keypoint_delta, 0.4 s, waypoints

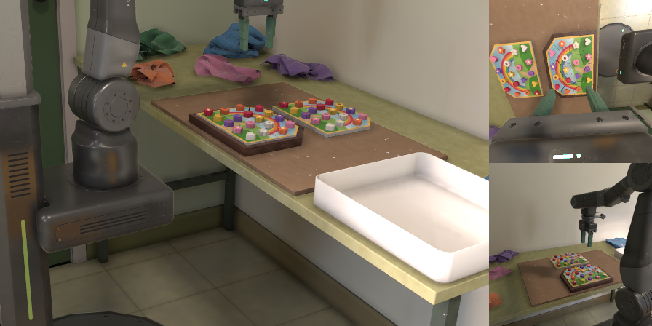R 46 398 1712, 0 100 0, -85 0 -53, 60. Base. Camera 632, 2 38 92, 100 -4 0

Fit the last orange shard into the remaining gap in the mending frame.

R509473476500499498500499498 B500500500
